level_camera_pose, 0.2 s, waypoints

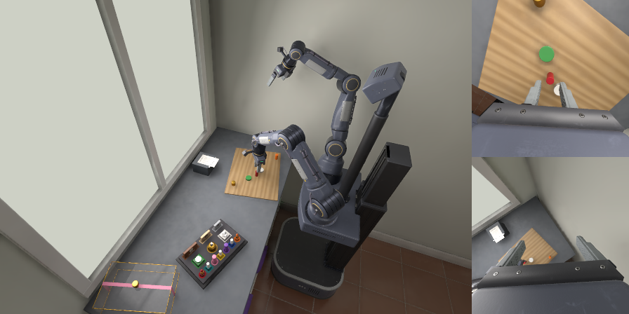R 229 657 1291, -30 88 36, 77 0 64, 105. L 135 1091 1034, -1 100 -1, -25 1 97, 37. Base. Camera 1169, 0 70 72, 100 0 0
R557664573470588536577500564105 L534773509499600499475501597037 B500500500

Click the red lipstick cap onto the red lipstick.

L534775509499600500476500597037
